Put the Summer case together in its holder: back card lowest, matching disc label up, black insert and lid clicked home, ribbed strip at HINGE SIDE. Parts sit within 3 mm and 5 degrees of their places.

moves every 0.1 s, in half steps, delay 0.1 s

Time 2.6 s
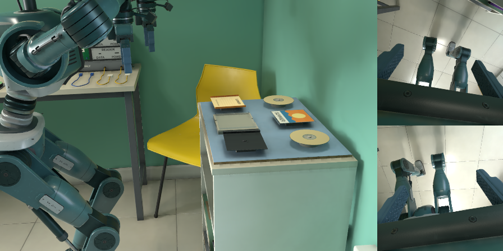C522 R452567535500600499521499402110e446524461 L461567613501600500522500402110e421525675

hold
B505500495
B518499482
B534498465
B547496453
B550496450
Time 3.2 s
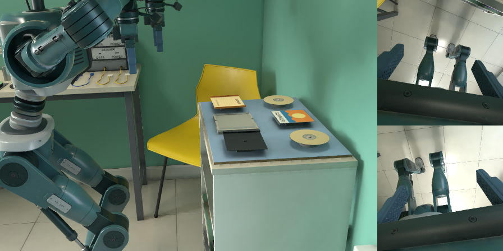C522 R463567528500600499511499401110e449524457 L481567605501600500512500401110e442525672

B543497457
B530498470
B513499487
hold
hold
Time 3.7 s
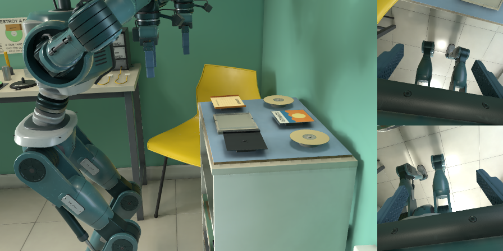C522 R471568523500600499504499400110e452525451 L494567599501600500505500400110e465525667

hold
hold
hold
hold
hold
R500508500e500508500 L500508500e500508500
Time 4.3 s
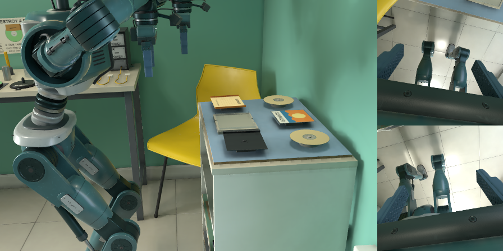C522 R470567523500600499504499400110e452524452 L493567599501600500505500400110e465525667

R500518500e500518500 L500518500e500518500
R500532500e500532500 L500532500e500532500
R500542500e500542500 L500542500e500542500
R500552500e500548500 L500552500e500548500
R500556500e500550498 L500556500e502550502
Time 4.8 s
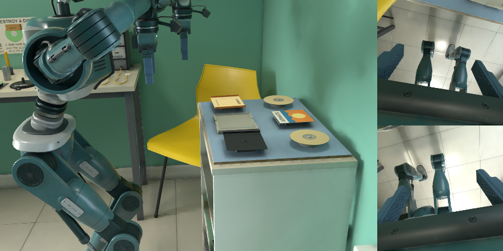C522 R470577523500600499504499400110e452533451 L493576599501600500505500400110e465534667

R500550500e502546498 L500550500e502546502
R500540500e500540500 L500540500e500540500
R500538500e500540500 L500538500e500540500
R500538500e500540500 L500538500e500540500
R500540500e500540500 L502540500e500540500
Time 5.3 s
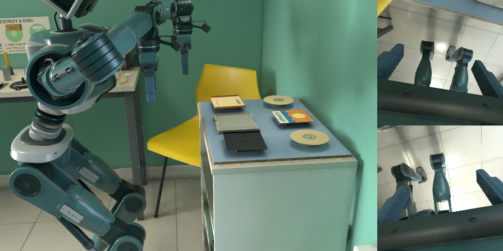C522 R470588523500600499504499400110e452544451 L493588599501600500505500400110e465546667

R500540500e500540500 L500538500e500540500
R500540500e500540500 L500540500e500540500
R500540500e500542500 L500542500e500540500
R500540500e500542500 L500540500e500540500
R500540500e500540500 L500538500e500540500
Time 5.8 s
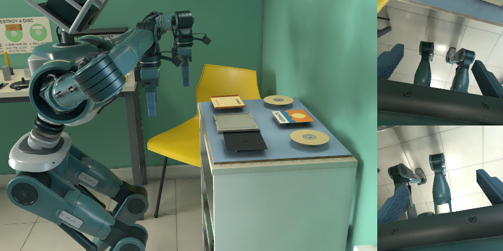C522 R470599523500600499504499400110e452555451 L494599599501600500505500400110e465556667

R500540500e500540500 L500540500e500540500
R500538500e498540500 L500540500e500540500
R500538500e498542500 L500538500e500542500
R500534500e498540502 L500532500e500538498
R500522500e498528502 L500522500e500526498
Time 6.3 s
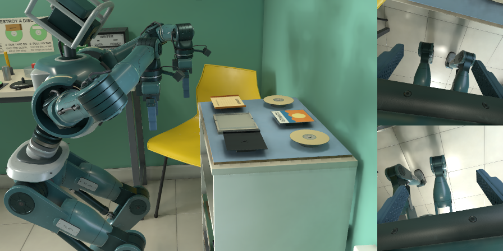C522 R470608523500600499504499400110e452566451 L494608599501600500505500400110e465567667

hold
hold
R500502500
hold
hold
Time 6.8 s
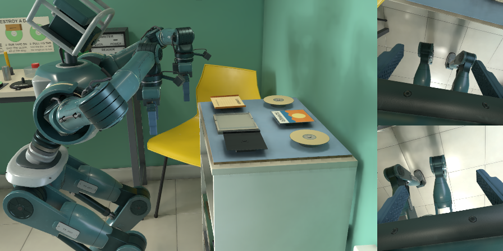C522 R470610523500600499504499400110e452567452 L494610599501600500505500400110e465568667

R537500512504494500460 L528506530500500500460
R576498523508488501460 L554510563500498500460
R596500530510486503460 L569514580500496500460
R594500530510488501460e538502534 L567510578500498500460
R592498528510488499460 L567510576500498500460
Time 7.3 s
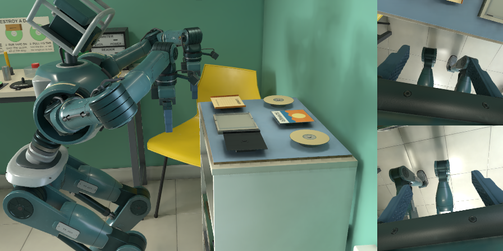C522 R485610527498600505512505401087e459569457 L504612611501600500506500400084e462572672

R592498530508486499460 L567512578502498498460
R594498530510486501460 L567510578502498498460
R594498528510486501460 L567510576502498500460
R592498528510486499500e539504552 L567510576500496500463
R592498530510486499500e538500558 L563510570
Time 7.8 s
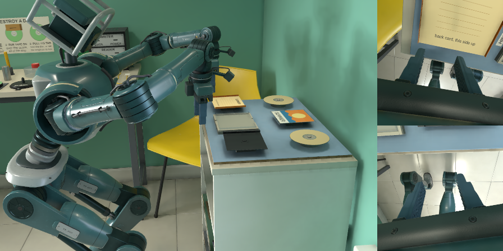C522 R512609535495599514525514404037e470570469 L524614633500600500509500400035e463576673

R592498530510486499500 L539506546
R586500527508488501500 L515502517502500498500
R555500517506492500500
L500500498
R502498500
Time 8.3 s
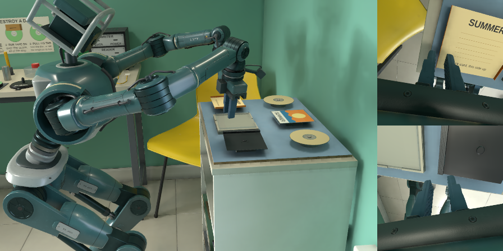C522 R529609540493598519533520408024e477572481 L529615639501600500509500400016e464576672

hold
L502504500
L514526501
L526548500498500502500
L520546501
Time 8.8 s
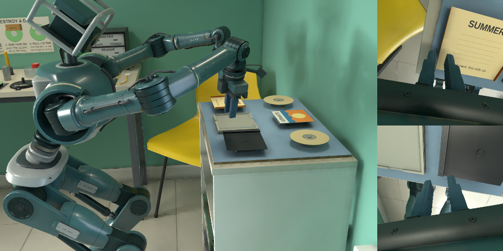C522 R529609540494598519533520408024e477572481 L532620639500600500509500400016e465579671

L508528499
R500500500
L500504500
hold
hold
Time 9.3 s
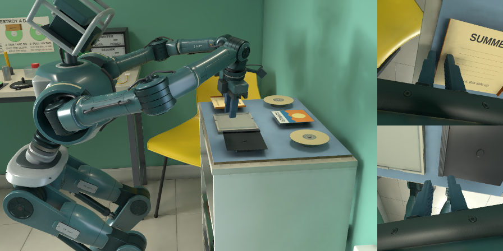C522 R529609540494598519533520408024e477572481 L533624639500600499509499400016e466580671

L500500500500500500496
hold
L500500500500500500496
L500500500500500500497
hold
L500500500500500500497
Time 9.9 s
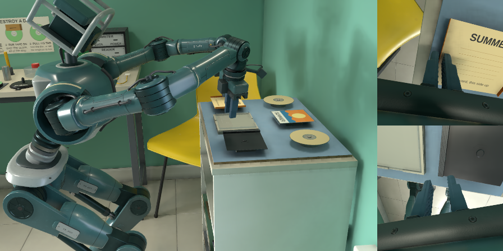C522 R529609540494598519533520408024e477572481 L533624639500600499509499400007e466580671

hold
hold
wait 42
L500498500
L500488496
L501480488
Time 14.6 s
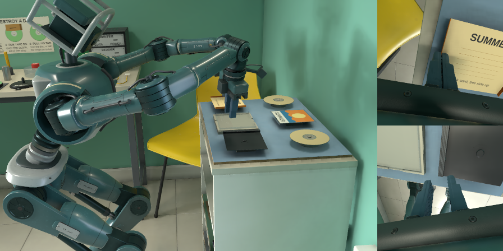C522 R529609540494598519533520408024e477572481 L533623638500600499509499400000e466580670

L503482460500502500500e513482477
L506490432
L506496409502502500500
L508500403500502500500
L508500399500504500500
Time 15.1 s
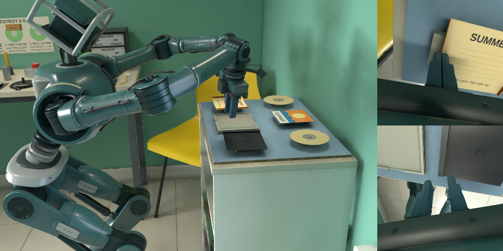C522 R529609540494598519533520408024e477572481 L534621618500600500507500400000e472577660

L508500399
L506502399500502498500
L506504405500502498500
L503508420
L502510440
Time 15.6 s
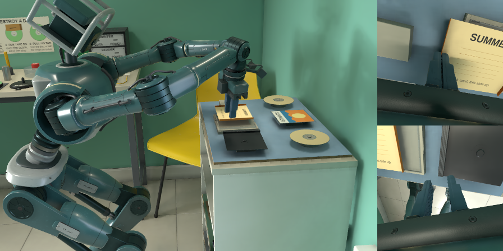C522 R529609540494598519533520408024e477572481 L535621596500600500505500400000e478577643

L500508468
hold
L500500500
hold
R502502496498502500500 L502502500
R515518481492512501500 L502506502500500504500
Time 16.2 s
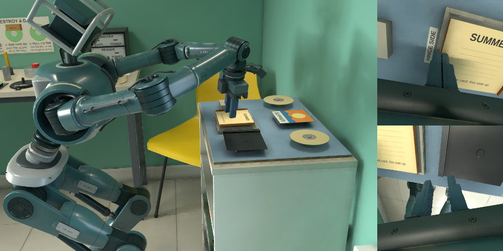C522 R529609540494598519532520407024e477572481 L535623592501600500505500400000e479578640

R528536466486524499500 L502510502501502508500
R533548458482530497500 L502508498
R533548456480530497500 L504504496500500502500
R533546456480530497500 L502502496
R531544458482528497500 L500506500500500498500
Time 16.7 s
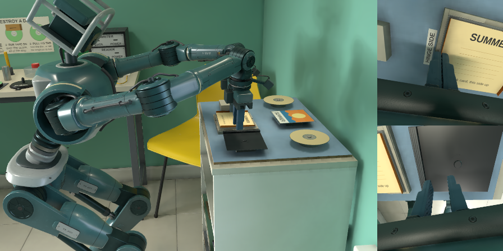C522 R537620530498600504509504400024e478574482 L536624591497600500505500400000e479579637

R518534473488518499500 L500506500500500496500
R507524490 L500504500
R500512500 L500502500500500498500
hold
hold
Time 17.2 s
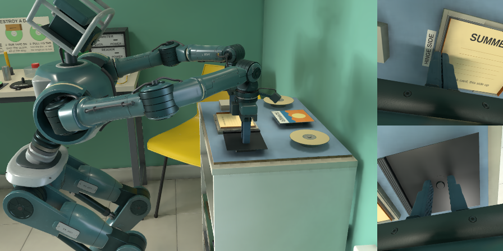C522 R539626526499600499501499400024e479576483 L536625591499600500505500400000e479579639

hold
R500500500500500500496 L500500500500500500510
hold
R500500500500500500496
hold
R500500500500500500496
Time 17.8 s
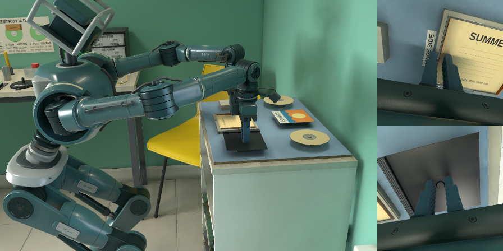C522 R539626526499600499501499400016e479576483 L536625591499600500505500400010e479579639

hold
R500500500500500500496
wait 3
L500498500
L500486500
L496474504498502500500
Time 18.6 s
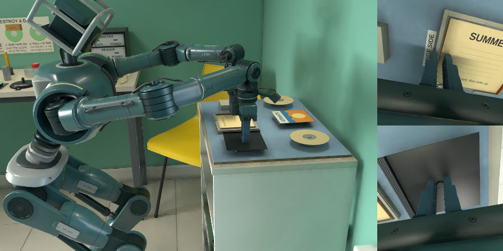C522 R539626526499600499501499400013e479576483 L536623591499600500505500400010e479578639

L487464519492510501500
L478460537486518501500
L471458548480524503500
R500498500 L467460550478528503500
R500486500 L465458552478528503500
